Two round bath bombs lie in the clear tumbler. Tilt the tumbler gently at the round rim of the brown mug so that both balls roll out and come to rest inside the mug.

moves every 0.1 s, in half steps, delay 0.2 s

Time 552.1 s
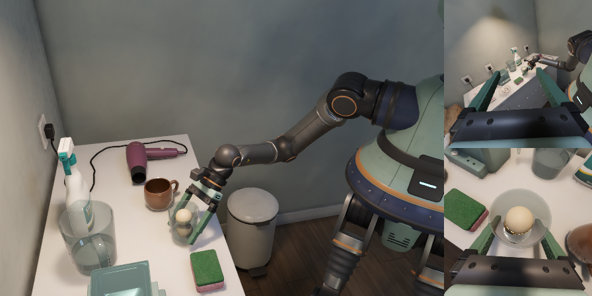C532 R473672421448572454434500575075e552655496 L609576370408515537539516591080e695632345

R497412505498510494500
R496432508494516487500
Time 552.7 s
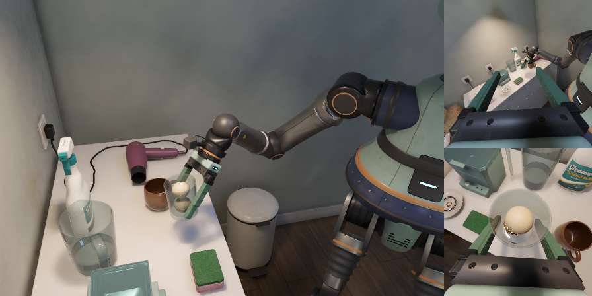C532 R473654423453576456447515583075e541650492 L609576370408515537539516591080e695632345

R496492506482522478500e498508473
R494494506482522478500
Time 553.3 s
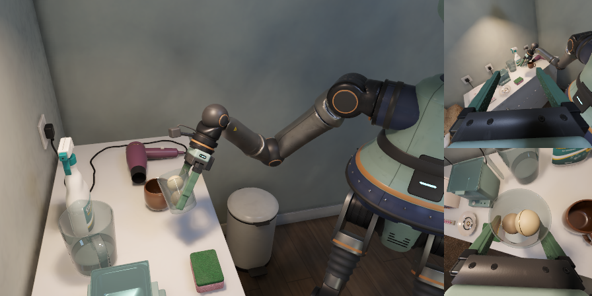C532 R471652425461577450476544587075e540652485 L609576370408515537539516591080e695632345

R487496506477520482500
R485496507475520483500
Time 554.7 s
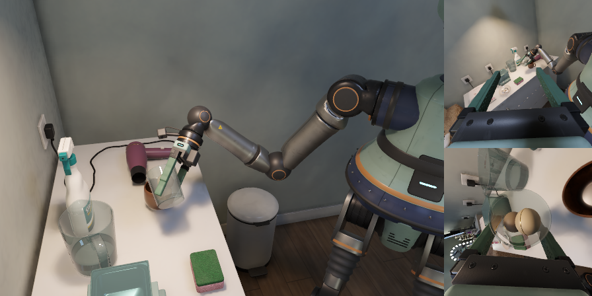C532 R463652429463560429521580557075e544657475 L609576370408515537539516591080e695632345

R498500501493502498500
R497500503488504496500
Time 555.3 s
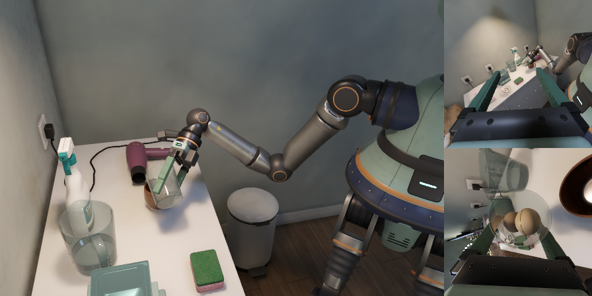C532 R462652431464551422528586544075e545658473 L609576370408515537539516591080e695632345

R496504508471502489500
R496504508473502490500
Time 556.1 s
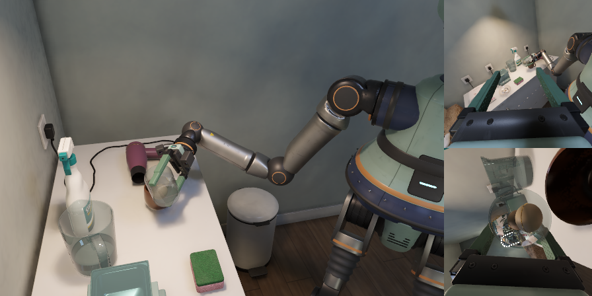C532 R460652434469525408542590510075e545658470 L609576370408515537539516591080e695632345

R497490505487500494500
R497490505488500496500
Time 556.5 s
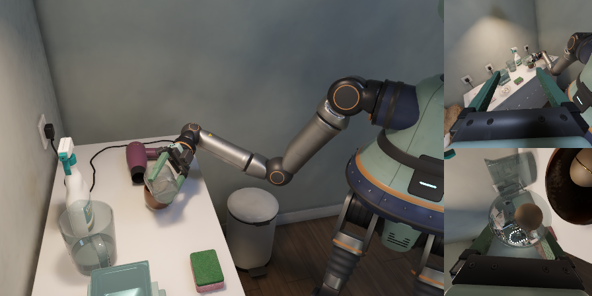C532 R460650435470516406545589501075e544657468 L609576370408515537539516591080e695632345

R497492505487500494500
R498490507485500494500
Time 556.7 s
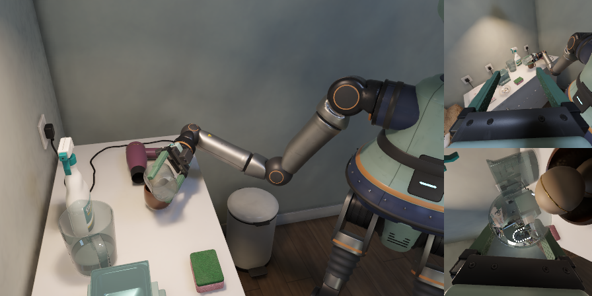C532 R460649436470513405547588497075e543657468 L609576370408515537539516591080e695632345

R498490507486500496500
R497490505488500496500
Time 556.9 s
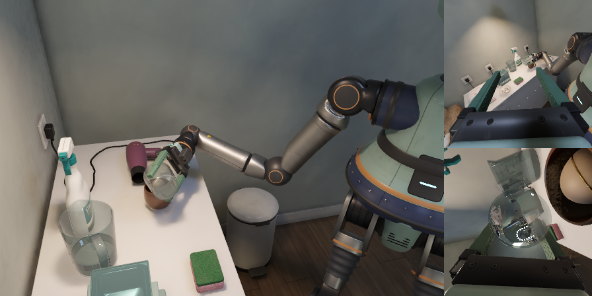C532 R459648436470508405549587492075e543657468 L609576370408515537539516591080e695632345

R497492505488500496500
R497494505491500497500
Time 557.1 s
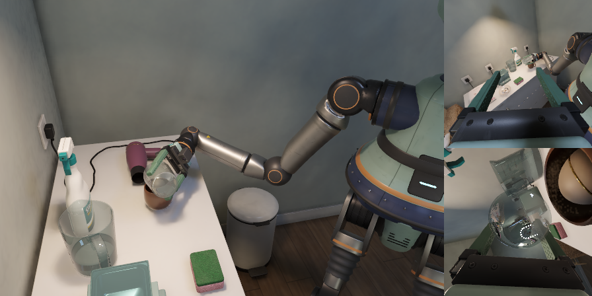C532 R459647437470504405550586488075e543656468 L609576370408515537539516591080e695632345

R499496503495500497500
hold
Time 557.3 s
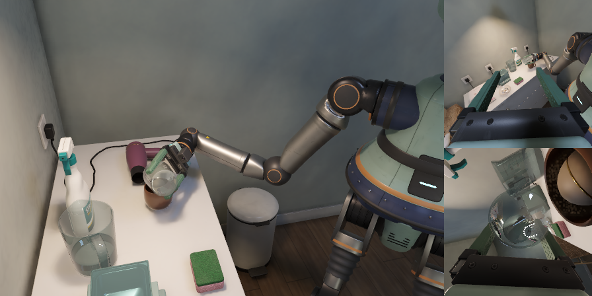C532 R459647437471501404551584485075e542656468 L609576370408515537539516591080e695632345

hold
R503504497507500502500
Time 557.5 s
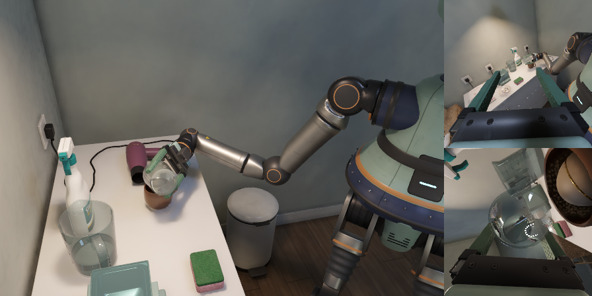C532 R459647437471500404552584484075e542656468 L609576370408515537539516591080e695632345

R504508492515500506500
R505512490522500510500
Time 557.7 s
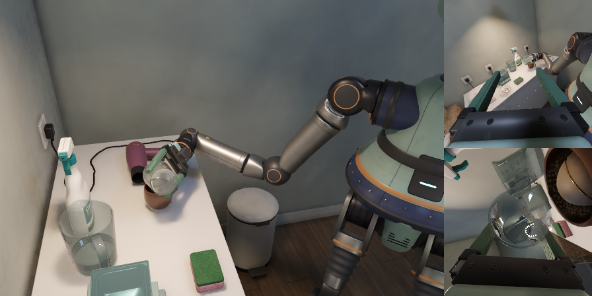C532 R459647437471502404552585486075e542656468 L609576370408515537539516591080e695632345

R506516487527500512500
R506520487532500515500e509506501
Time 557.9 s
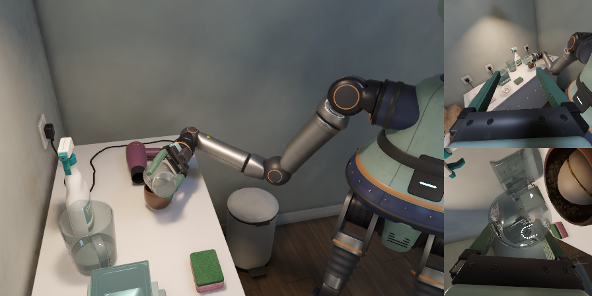C532 R459648436470509405549587493075e543657468 L609576370408515537539516591080e695632345

R504522488534500514500
R504516488534500514500
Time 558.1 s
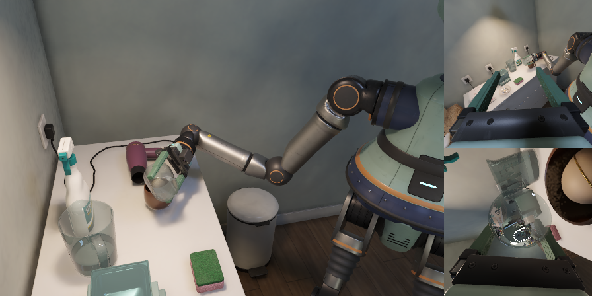C532 R460651435469519407544590504075e544658469 L609576370408515537539516591080e695632345

R505510490534500514500
R506502492534500514500
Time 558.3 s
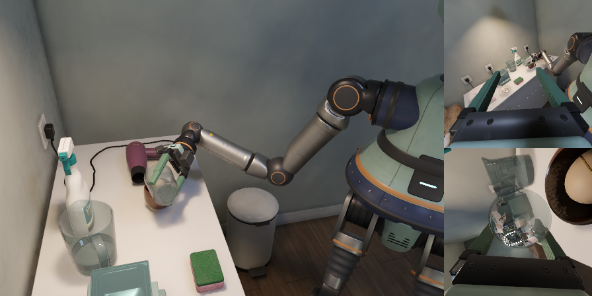C532 R460653433468529410539591516075e545658470 L609576370408515537539516591080e695632345

R505494490534498514500
R505490490534496514500
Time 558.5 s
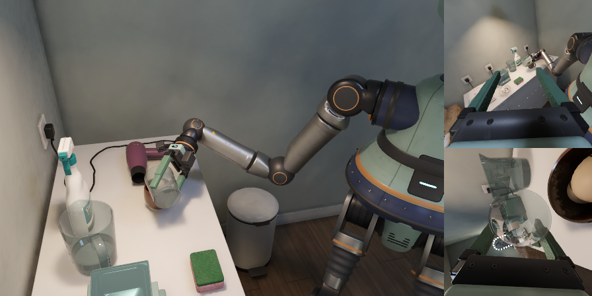C532 R461653432466540415534590528075e546658471 L609576370408515537539516591080e695632345

R507492489534496514500e492494509
R511494490532494515500
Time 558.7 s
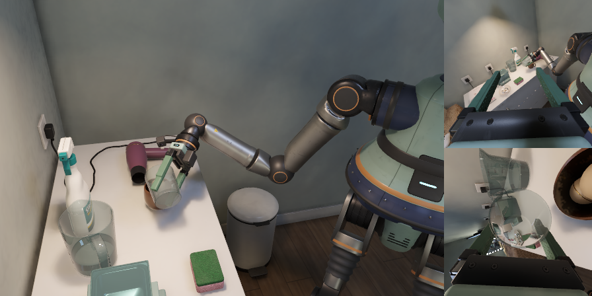C532 R462653431465549420529587540075e545658473 L609576370408515537539516591080e695632345

R511494490532490515500
R512494492532486515500
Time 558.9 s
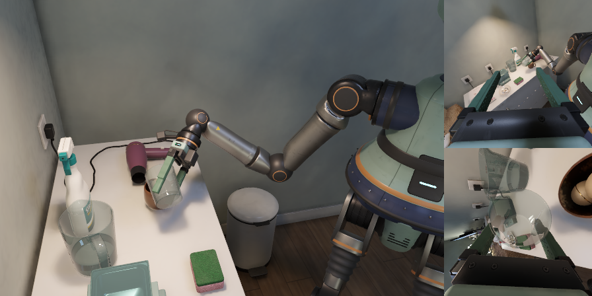C532 R463652430463557426524582552075e545657474 L609576370408515537539516591080e695632345

R515496493530484515500
R516498492528484516500
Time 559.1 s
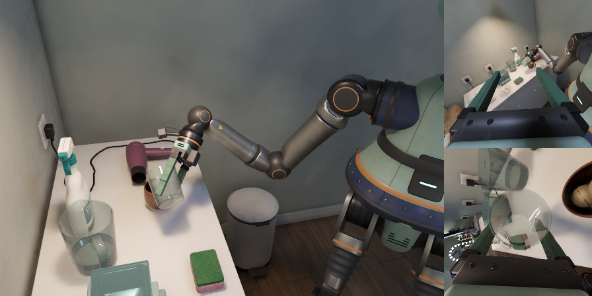C532 R464652429464564432516576563075e543656476 L609576370408515537539516591080e695632345

R516498492529482518500
R516498492527480518500
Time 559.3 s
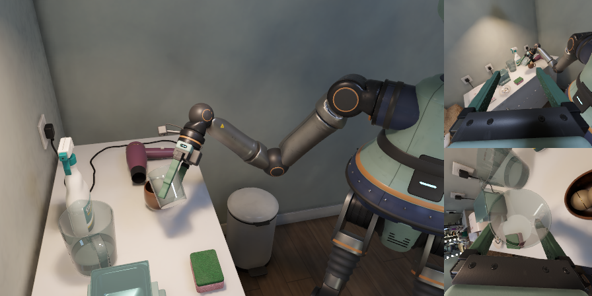C532 R466652428463569438508569572075e542655479 L609576370408515537539516591080e695632345

R517498494525480517500
R517500494523480518500
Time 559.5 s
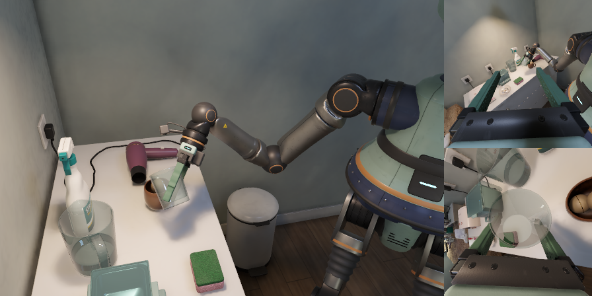C532 R467651427463573443497561579075e541654481 L609576370408515537539516591080e695632345

R515500493523478520500e496494514
R513502494521478520500e498496513
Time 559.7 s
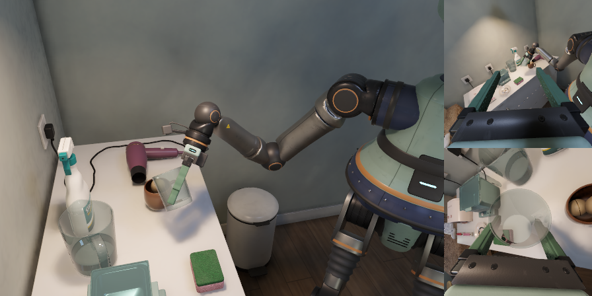C532 R469651426462576447487553584075e540653483 L609576370408515537539516591080e695632345

R511502494521476520500e499494517
R511502494520476521500
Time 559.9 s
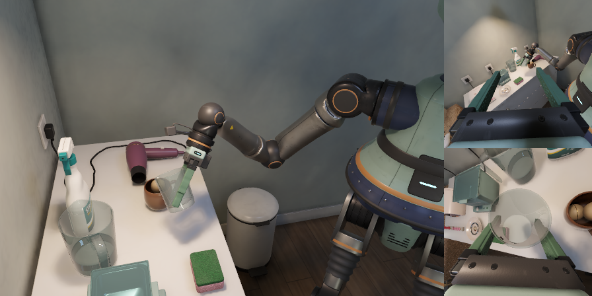C532 R471652425460577450476544587075e540652485 L609577370408515537539516591080e695632345

R509502495518478523500
R506504494518478523500
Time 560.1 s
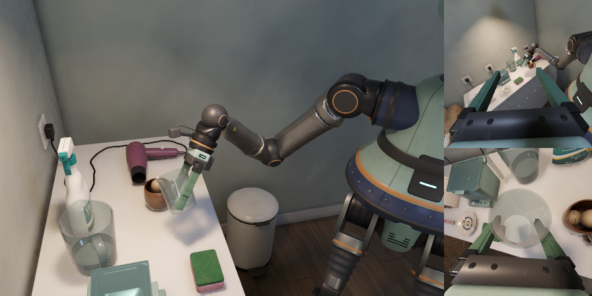C532 R472652425459578453465534587075e540652487 L609576370408515537539516591080e695632345

R504504494518478523500
R502508493516478524500
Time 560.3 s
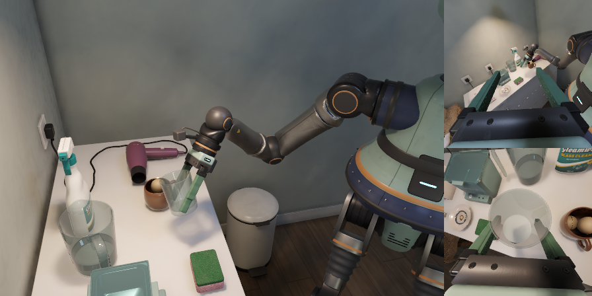C532 R473653424455577455455524586075e541651489 L609576370408515537539516591080e695632345

R502516493514478525500
R503534491512476523500
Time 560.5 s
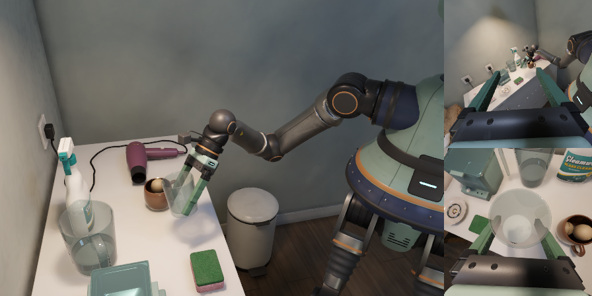C532 R473654423452576456446514583075e542651492 L609576370408515537539516591080e695632345

R505556490508478518500
R503572495503488509500
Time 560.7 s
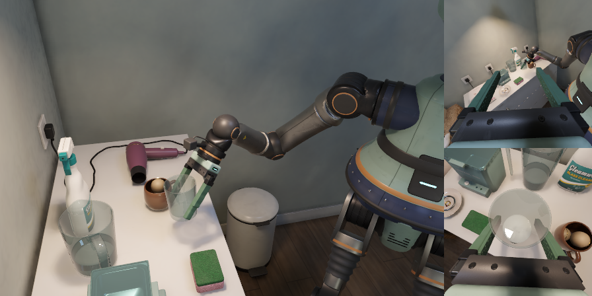C532 R473657422449574455438505578075e544651494 L609576370408515537539516591080e695632345

R501574497501496504500
R502560499
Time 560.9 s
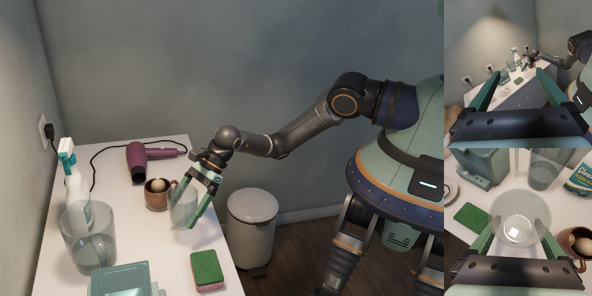C532 R473665421448572454434501575075e549653496 L609576370408515537539516591080e695632345

R501540502
R501526502
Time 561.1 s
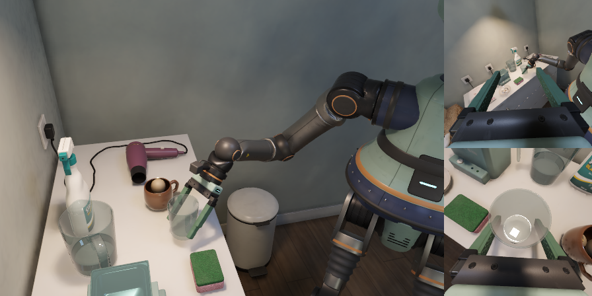C532 R473673421448572454433500574075e552655496 L609576370408515537539516591080e695632345

R500514500
hold
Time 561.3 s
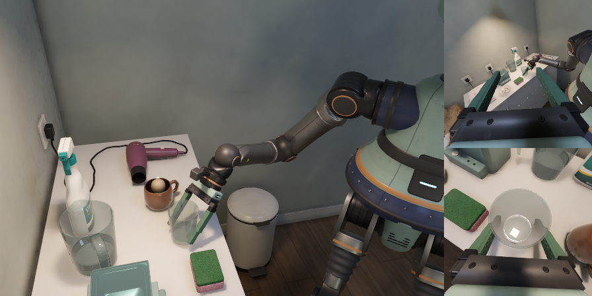C532 R473676421448572454433500574075e553655496 L609576370408515537539516591080e695632345

hold
hold
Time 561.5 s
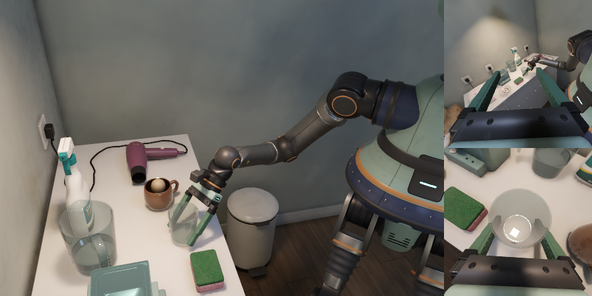C532 R473676421448572454433500574075e553655496 L609576370408515537539516591080e695632345

R500502500500500500510
hold
hold
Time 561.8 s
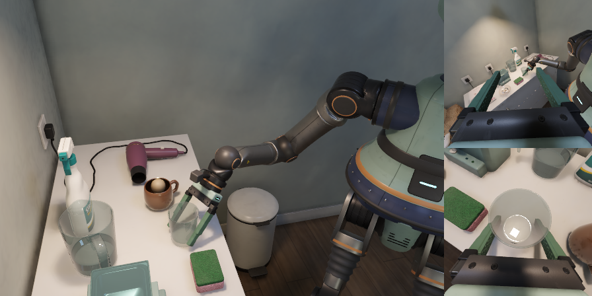C532 R473676421448572454433500574077e553655496 L609576370408515537539516591080e695632345

hold
R506494504
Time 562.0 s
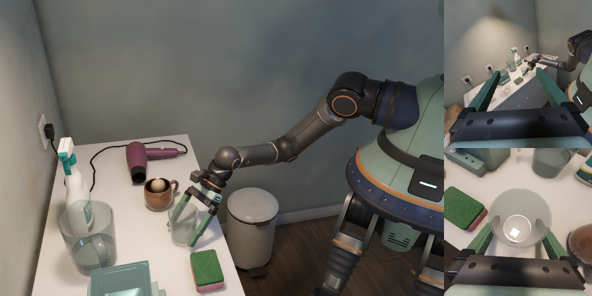C532 R473677421448572454433500574080e553655496 L609576370408515537539516591080e695632345

R511486509
R518470517
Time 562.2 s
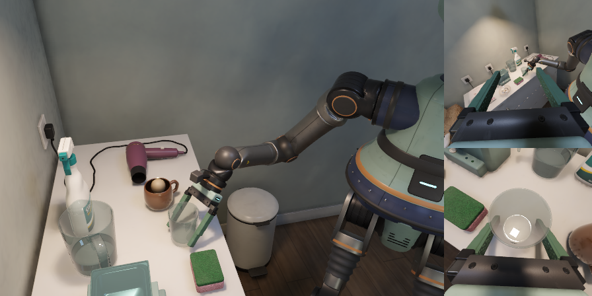C532 R474676422448572454433500574080e554655497 L609577370408515537539516591080e695632345

R528450527
R535434530
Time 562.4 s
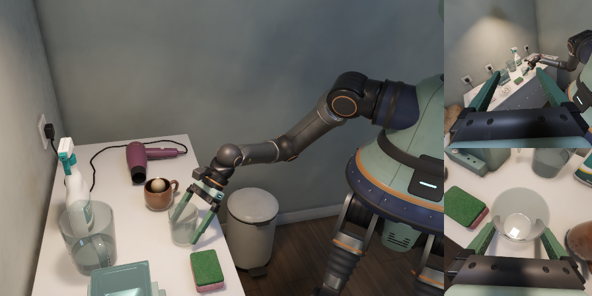C532 R476673423448572454433500575080e555655498 L609577370408515537539516591080e695632345

R536420532e497490518
R531410530
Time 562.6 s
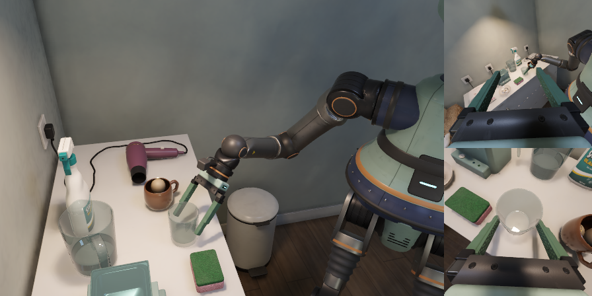C532 R480666427448572454433500574080e555653502 L609576370408515537539516591080e695632345

R526406523
R520410517
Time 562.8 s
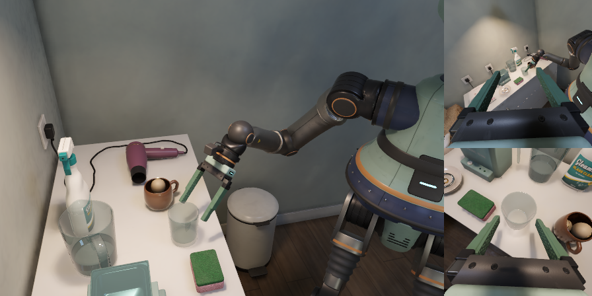C532 R483656430448572454433500574080e554652503 L609576370408515537539516591080e695632345

R513422513
R507440508
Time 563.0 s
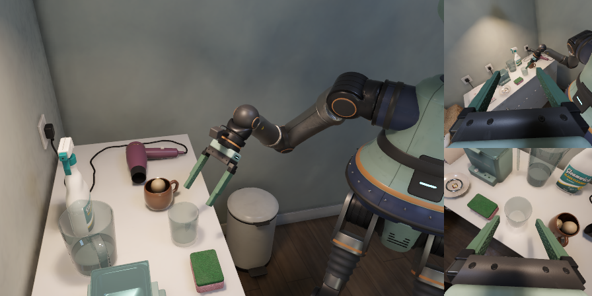C532 R486646432448572454433500575080e550650503 L609576370408515537539516591080e695632345

R504462505
R503478501
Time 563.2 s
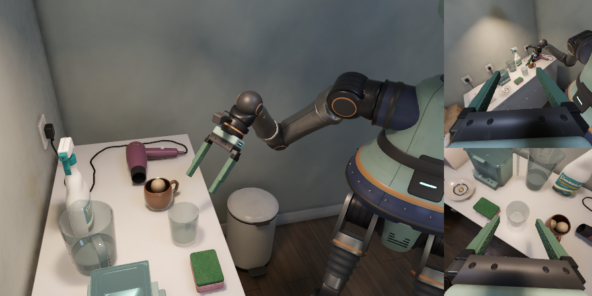C532 R487639433448572454433500574080e545647503 L609576370408515537539516591080e695632345

hold
hold
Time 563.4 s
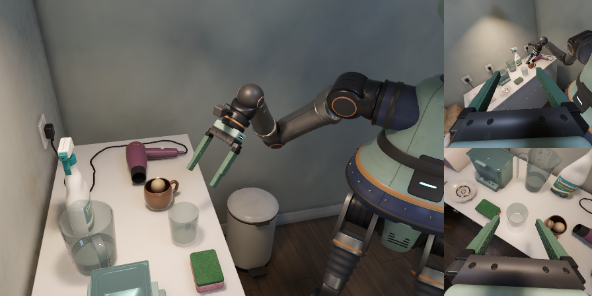C532 R487637433448572454433500574080e544646503 L609576370408515537539516591080e695632345

hold
hold
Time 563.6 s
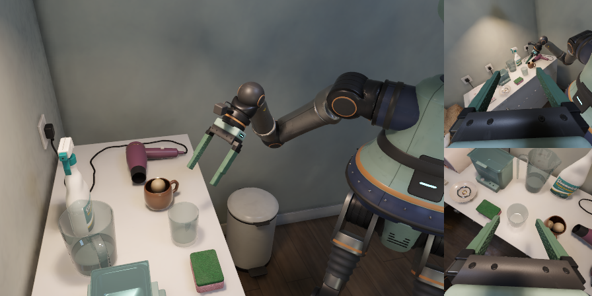C532 R487636433448572454433500574080e543646503 L609576370408515537539516591080e695632345

hold
hold
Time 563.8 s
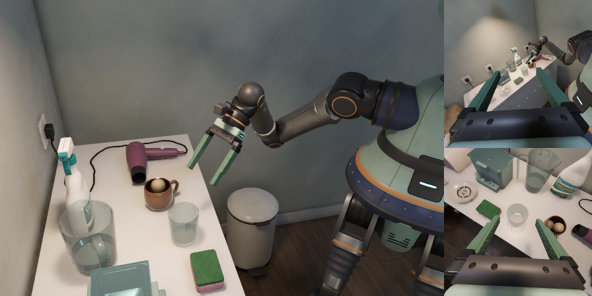C532 R487636433448572454433500574080e543646503 L609576370408515537539516591080e695632345

hold
hold
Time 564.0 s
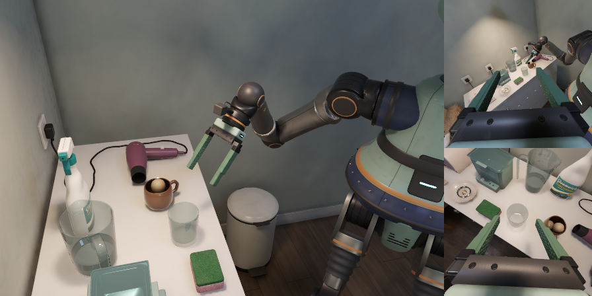C532 R487636433448572454433500574080e543646503 L609576370408515537539516591080e695632345

hold
hold
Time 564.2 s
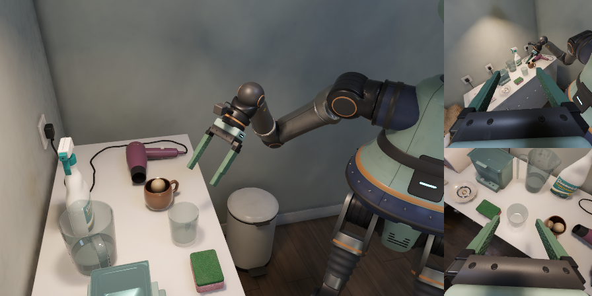C532 R487637433448572454433500574080e543646503 L609576370408515537539516591080e695632345

done
